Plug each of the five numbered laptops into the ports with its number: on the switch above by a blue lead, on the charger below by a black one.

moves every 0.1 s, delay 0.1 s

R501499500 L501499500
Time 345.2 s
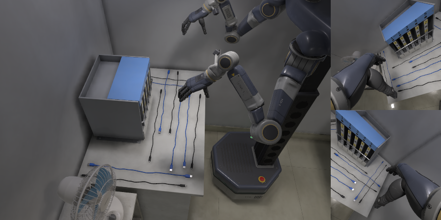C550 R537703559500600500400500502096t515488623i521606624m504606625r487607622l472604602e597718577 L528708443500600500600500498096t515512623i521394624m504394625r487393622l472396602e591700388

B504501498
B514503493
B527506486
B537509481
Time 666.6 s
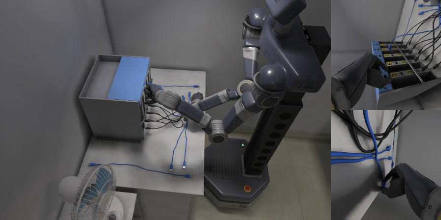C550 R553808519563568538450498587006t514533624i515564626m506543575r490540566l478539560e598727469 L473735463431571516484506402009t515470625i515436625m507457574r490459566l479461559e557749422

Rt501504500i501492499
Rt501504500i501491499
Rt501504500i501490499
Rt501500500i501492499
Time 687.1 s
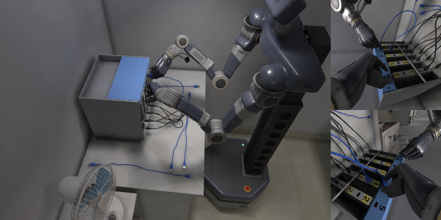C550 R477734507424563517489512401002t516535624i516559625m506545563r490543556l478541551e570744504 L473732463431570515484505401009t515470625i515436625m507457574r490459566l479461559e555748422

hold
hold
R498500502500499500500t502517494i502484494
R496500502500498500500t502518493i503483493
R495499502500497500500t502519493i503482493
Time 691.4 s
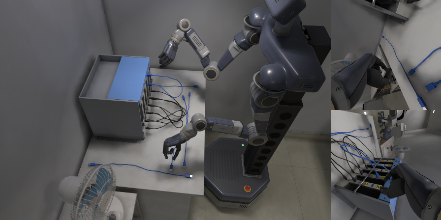C550 R489733527433574499502500400008t515530625i516563625m507543574r490540566l479540559e565746525 L501782407489582444599502483011t515471625i515435625m507457574r490459566l479461559e607760426

R490520498498504504500
R488521497498504504500
R489518496498503503500
R492515495498503503500
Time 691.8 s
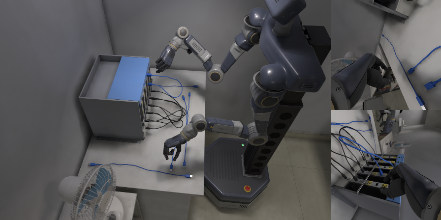C550 R484742526430571500497497400008t515530625i516563625m507543574r490540566l479540559e570749524 L501782407489582444599502484011t515471625i515435625m507457574r490459566l479461559e607760426

R494511496
R496506497500502501500
R499503498500501501500
hold
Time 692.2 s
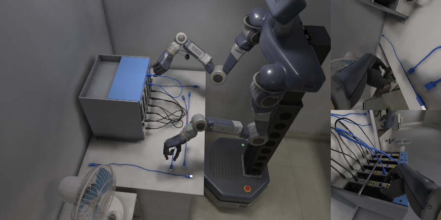C550 R480747524428569502493495400008t515530625i516563625m507543574r490540566l479540559e573751523 L501782407489582444599502483011t515471625i515435625m507457574r490459566l479461559e607760426

hold
hold
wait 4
L502519503494500501500
L503538507489500502500
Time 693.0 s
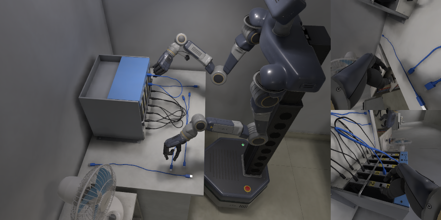C550 R480747524427569502493495400008t515530625i516563625m507543574r490540566l479540559e574752523 L501782407489582444599502483011t515471625i515435625m507457574r490459566l479461559e607760426

L503544509487500502500
L503541508488500502500
L502534506493501501500
L502526503497501500500
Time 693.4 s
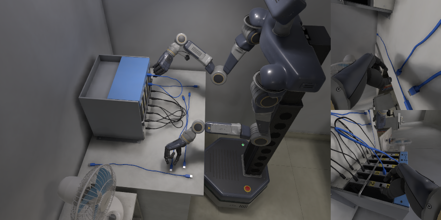C550 R481747524427569502493495400008t515530625i516563625m507543574r490540566l479540559e574751523 L502799409487570430599502484011t515471625i515435625m507457574r490459566l479461559e610759425

L501517500
L501510500
L501504500
hold
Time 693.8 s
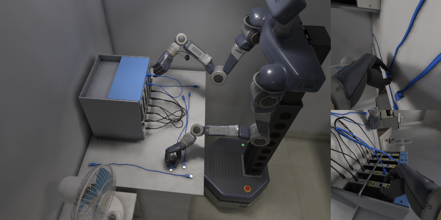C550 R480747524427569502493495400008t515530625i516563625m507543574r490540566l479540559e574751523 L502808410486568428598501483011t514471625i515435625m507457574r490459566l479461559e610759425

hold
Lt502495500i500503500
Lt502494500i501504500
Lt502493500i501505500
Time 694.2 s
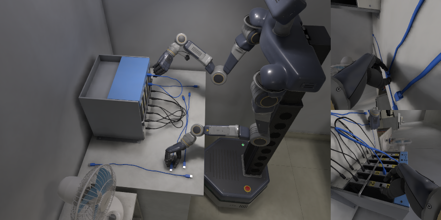C550 R481747524427569502493495400008t515530625i516563625m507543574r490540566l479540559e574751523 L502808410486568428598502483008t513469625i515436626m507457574r490459566l479461559e610759425

Lt502494500i501506500
Lt502494500i501506500
Lt501494499i501507499
Lt501498499i501506499
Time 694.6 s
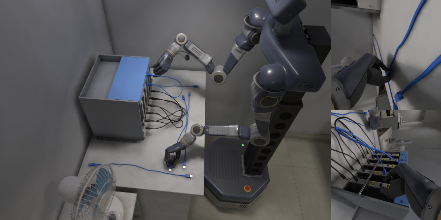C550 R481747524427569502493495400008t515530625i516563625m507543574r490540566l479540559e574751523 L502807410486568428598502482003t514465625i515438627m507457574r490459566l479461559e610759425

Lt502493497i502509497m500500499r500500499
Lt502488496i503515495m500500497r500500497l500500498
Lt502484495i503518494l501500497
Lt502485495m500500497r500500497
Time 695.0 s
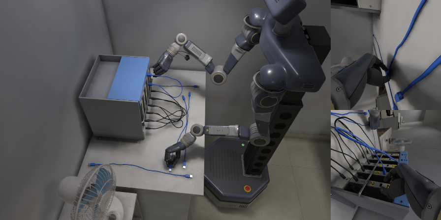C550 R480747524427569502493495400008t515530625i516563625m507543574r490540566l479540559e574751523 L502807410486568428598502482000t515463624i515439626m507457572r490459564l479461558e610759425

Lm500500497r500500497l501499497
L502501499m500500497r500500497
L502498498m500500497r500500497l500500498
L502494498m500500497r500500497l500500498
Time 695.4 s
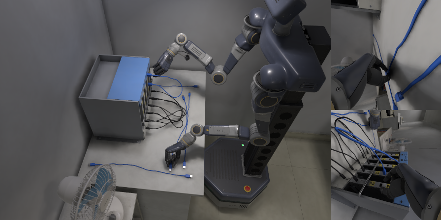C550 R481747524427569502493495400008t515530625i516563625m507543574r490540566l479540559e574751523 L502807410486568428598502482000t514463624i515439626m507456569r490460561l479460555e610759425

L502487499t501488496i502515495m500500497l500500498
L501484500t501492498i502510497m500500497r500499497l500499498
L501489501t501494498i502509497r500499499
L501496500t501493498m500499499r499498499l500499499
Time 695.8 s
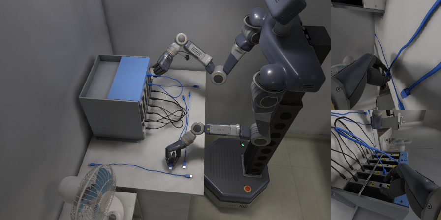C550 R481747524427569502493495400008t515530625i516563625m507543574r490540566l479540559e574752523 L502803410486568428598501483001t514464625i516440626m507456565r490459557l479460552e610759425

Ll500499500
Li500507498
L502498499
L506489496500498501500
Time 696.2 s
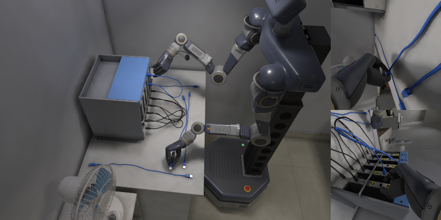C550 R480747524427569502493495400008t515530625i516563625m507543574r490540566l479540559e574751523 L502802410487568428598501483002t514464625i515440626m507455565r490458557l478459552e611759425

L512479492500497501500
L520470486501496500500
L526463482501495500500
L529461481500495500500t501491497i501509497r500500501
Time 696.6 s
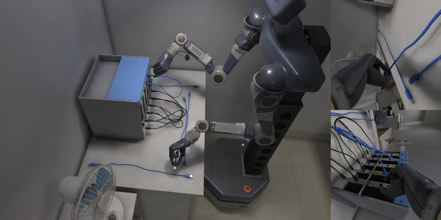C550 R480747524427569502493495400008t515530625i516563625m507543574r490540566l479540559e574751523 L509792405490569428599502488002t514464625i515440626m507455565r490458557l478459552e615758425

L528460480500495499500t502489497i502510497r500499500
L525459481501495499500t502488496i502511496m500500499l500500499
L521457482501496500500t502487496i502513496r500499499
L514453484500496500500t502485495i502514495r500500499
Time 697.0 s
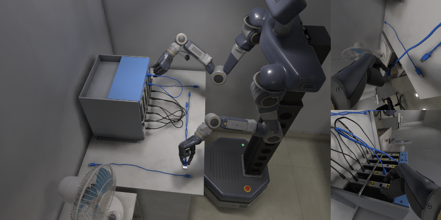C550 R481747524427569502493495400008t515530625i516563625m507543574r490540566l479540559e574751523 L520774397495570429600502495001t514464624i516440626m507455564r490457557l478459552e624755426

L508451486t502487496i502513496m500500499r500500499
L500450489500498500500t502486495i502514495
L494450492500499500500t502487496i502513496r500500499
L489450495500501500500t502488497i502511497
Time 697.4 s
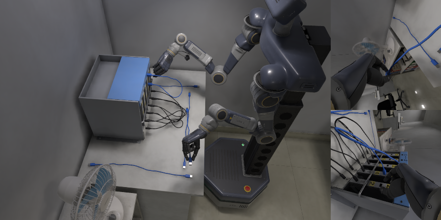C550 R481747524427569502493495400008t515530625i516563625m507543574r490540566l479540559e574751523 L522752391497570429600502498001t514464624i516440626m507455563r490457556l478459551e615758427

L486450498500502500500t501492498i501508498
L485450500500503500500m500500501r500500501l501500501
L483451502499504500500
L482452503499505500500m500500502
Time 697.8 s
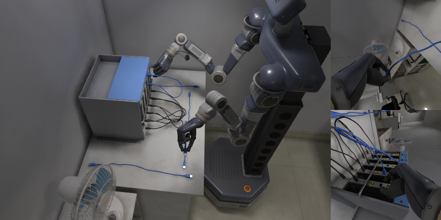C550 R480747524427569502493495400008t515530625i516563625m507543574r490540566l479540559e574751523 L515730390494570429600502494002t514464625i515439626m507455563r490457557l478459551e585759425

L482452504500506500500
L482451504500507500500
L482451504499508500500e443460500
L482451504499509501500e449456522
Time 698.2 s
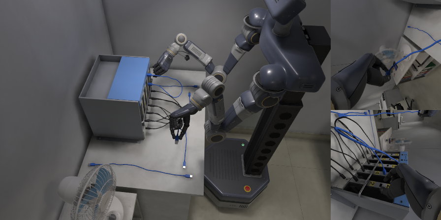C550 R480747524427569502493495400008t515530625i516563625m507543574r490540566l479540559e574752523 L506708392487569429599501484001t514464625i515439626m507455565r490457557l479459552e554747423

L483452505499510501500e455451539
L486456505499510501500t501491497i502510497e465451539
L490461503499509501500t501489496i502511496m500500499e475455529
L493470501499507501500t501488496i502513496r500500499e485465518
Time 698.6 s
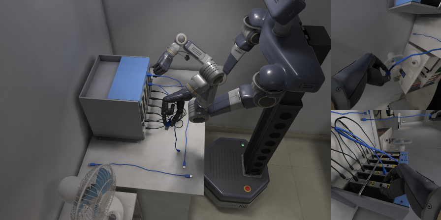C550 R480747524427569502493495400008t515530625i516563625m507543574r490540566l479540559e574752523 L498689394476569431595502469001t514464625i516440626m507455565r490457557l479459552e534726435

L496480499499505501500t501489497i501511497m500500498l500500499e491477511
L499490499t501491497i501509497e496489506
Lt501492498i501508498m499500500
L501499500r500500501l500500501
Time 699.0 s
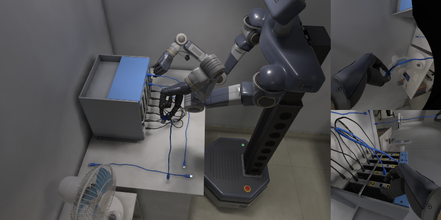C550 R480747524427569502493495400008t515530625i516563625m507543574r490540566l479540559e574752523 L496681394472568432593502463002t514464625i515440626m507455563r490457556l478459551e529714441

Lm500500501
L501499500500500500500m500500501
hold
hold
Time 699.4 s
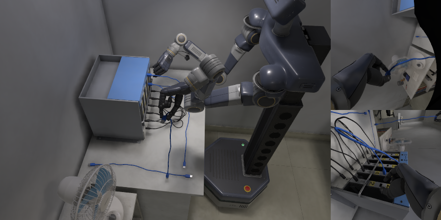C550 R480747524427569502493495400008t515530625i516563625m507543574r490540566l479540559e574752523 L496681394472568432593502463002t514464625i515439626m506455564r490457558l478459552e529714441

hold
hold
hold
hold
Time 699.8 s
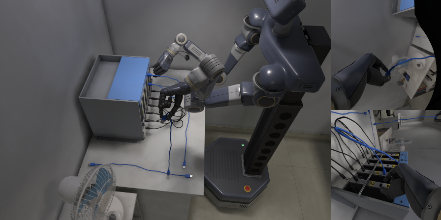C550 R480747524427569502493495400008t515530625i516563625m507543574r490540566l479540559e574752523 L496681394472568432593502463002t514464625i515439626m506455564r490457558l478459552e529714441

hold
hold
hold
L499507510498503501500e508508516
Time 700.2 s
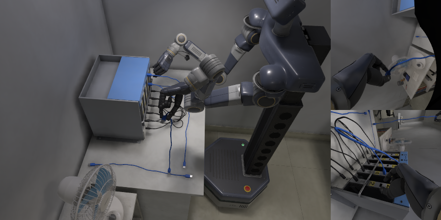C550 R480747524427569502493495400008t515530625i516563625m507543574r490540566l479540559e574752523 L496681394472568432593502463002t514464625i515439626m506455564r490457558l478459552e529714441

L496515522497507501500e517515534
L496523534496511501500e527520545
L498528542496514502500e535528541
L499530544497515502500e538534526
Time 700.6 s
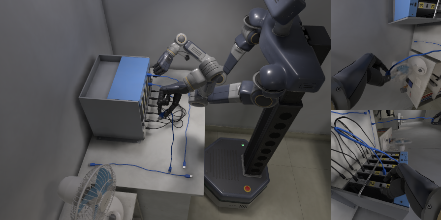C550 R480747524427569502493495400008t515530625i516563625m507543574r490540566l479540559e574752523 L494689405462564434587502451002t514464625i515439626m506455564r490457558l478459552e536720454

L500530543498516501500e537535514
L500531542499518501500e537533507
L499531541500518501500
L497531541501518500500
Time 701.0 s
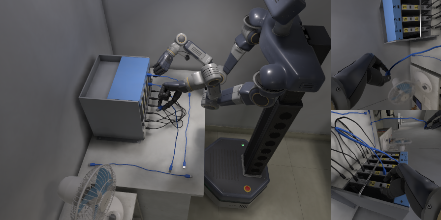C550 R481747524427569502493495400008t515530625i516563625m507543574r490540566l479540559e574752523 L492703425444561444572502430002t514464625i515439626m506455564r490457558l478459552e553735462

L495531541501519499500i502509497
L494532539501519499500
L493533537501519498500t502490497i502511497
L493534536502519498500t502488496i501512496m500500499r500500499
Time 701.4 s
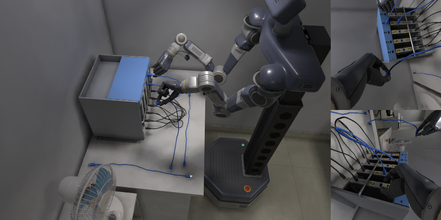C550 R480747524427569502493495400008t515530625i516563625m507543574r490540566l479540559e574752523 L489718444432562462549501413002t514464625i516440626m506455565r490457558l478459552e568747458

L494534534502518497500t502490497i501510497l501500499
L495534533501518497500t502489496i501512496
L495534532501519496500t502487496i502513496m500500499r500500499
L496534530501519496500t502486495i502514495
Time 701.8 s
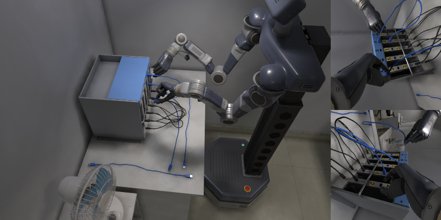C550 R480747524427569502493495400008t515530625i516563625m507543574r490540566l479540559e574752523 L486733461427567484523501403001t514464625i515440626m506455564r490457557l479459551e576753452

L495532529501518496500t502484494i503516494l500499500
L492529526501516496500
L489524522501513496500t502485495
L489517517500510497500
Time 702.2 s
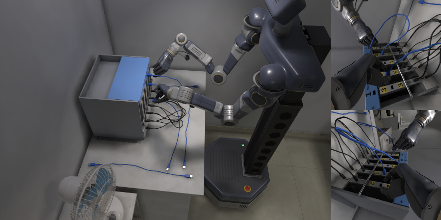C550 R480747524427569502493495400008t515530625i516563625m507543574r490540566l479540559e574752523 L483748474430571503497502400001t515464624i516440626m506455563r490457556l478458551e576754450

L491511512500507498500
L496505506500504499500t502487496i502513496
Lt502491497i501508497
L501499499t501492498i500507498m500500501l500501500
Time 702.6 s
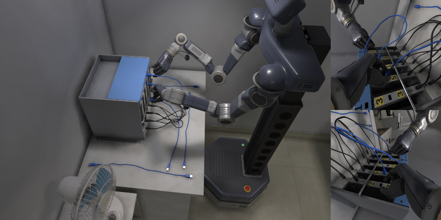C550 R480747524427569502493495400008t515530625i516563625m507543574r490540566l479540559e574752523 L479752479433573509488502401001t515464624i516440626m506455563r490457556l478458551e572752451

Lr500500501l500501501
Lt501492498
Lm500500501
hold
hold
